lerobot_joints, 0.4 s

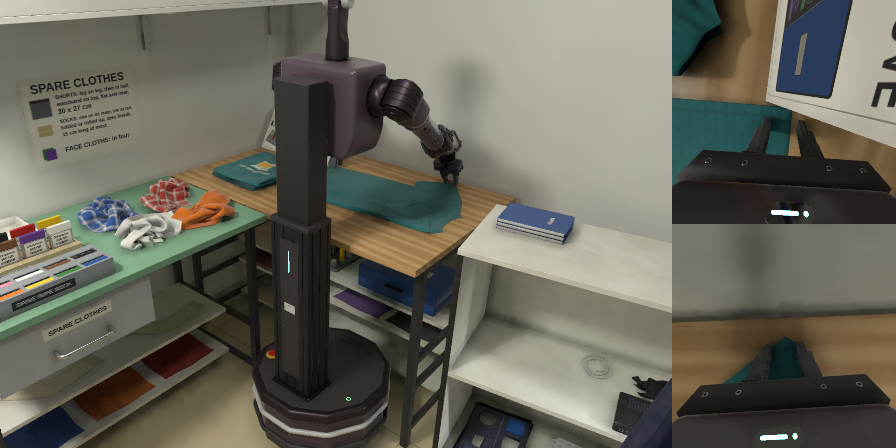R joints 51 1 -42 32 -25 -45 55, 726 -82 817, 47 2 -88, 5 -100 0, 36. L joints 82 32 -126 49 -60 9 28, 574 408 816, -2 21 -98, 100 7 0, 37. Torso joints 790. Base. Camera -1281 -1077 1661, 70 56 -43, 63 -77 2
{"right_j1.pos": 51.3, "right_j2.pos": 1.4, "right_j3.pos": -42.1, "right_j4.pos": 32.5, "right_j5.pos": -24.7, "right_j6.pos": -45.3, "right_j7.pos": 55.3, "right_grip.pos": 33, "left_j1.pos": 82.3, "left_j2.pos": 31.6, "left_j3.pos": -126.3, "left_j4.pos": 48.5, "left_j5.pos": -59.7, "left_j6.pos": 9.3, "left_j7.pos": 28.1, "left_grip.pos": 33, "t1.pos": 789.9, "forward.pos": 0.0, "left.pos": 0.0, "turn_left.pos": 0.0}

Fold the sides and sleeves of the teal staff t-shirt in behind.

{"right_j1.pos": 51.0, "right_j2.pos": 1.4, "right_j3.pos": -42.1, "right_j4.pos": 32.4, "right_j5.pos": -24.8, "right_j6.pos": -45.3, "right_j7.pos": 55.4, "right_grip.pos": 24, "left_j1.pos": 82.2, "left_j2.pos": 32.5, "left_j3.pos": -126.0, "left_j4.pos": 50.1, "left_j5.pos": -59.1, "left_j6.pos": 8.2, "left_j7.pos": 28.6, "left_grip.pos": 24, "t1.pos": 789.1, "forward.pos": 0.1, "left.pos": 0.0, "turn_left.pos": 0.0}
